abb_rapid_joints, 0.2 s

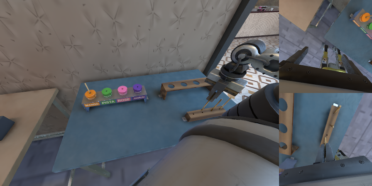R joints 97 130 -95 131 -93 93 -95, 162 -480 156, 0 0 -100, -99 -10 0, 5. L joints 130 49 -101 112 122 -99 63, 356 188 351, 0 0 -100, 0 -100 0, 110. Torso joints 439. Base. Head -35 46. Camera 105 -46 493, 57 -40 -72, -57 -82 0
T_ROB_R: MoveAbsJ [96.6,130.4,-94.7,130.7,-93.1,92.8,-95.5], vmax, fine, tool0;
T_ROB_R: g_MoveTo 4.9;
T_ROB_L: MoveAbsJ [130.3,48.7,-101.0,111.9,121.8,-98.6,63.1], vmax, fine, tool0;
T_ROB_L: g_MoveTo 110.0;
Set_torso [438.7];
Set_base [0.0,0.0,0.0];
Set_head [-35.1,45.9];

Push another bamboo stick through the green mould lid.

T_ROB_R: MoveAbsJ [98.2,122.0,-93.5,133.5,-90.7,95.5,-84.4], vmax, fine, tool0;
T_ROB_R: g_MoveTo 0.0;
T_ROB_L: MoveAbsJ [130.2,48.8,-101.1,112.0,121.6,-98.4,63.1], vmax, fine, tool0;
Set_torso [440.8];
Set_base [-0.1,0.0,0.0];
